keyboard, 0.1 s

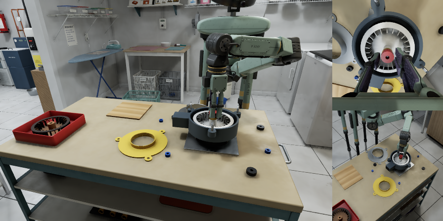R 174 327 693, 0 100 0, 10 0 -99, 39. Base. Camera 456, -1 42 91, 100 3 0

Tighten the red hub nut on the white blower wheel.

-
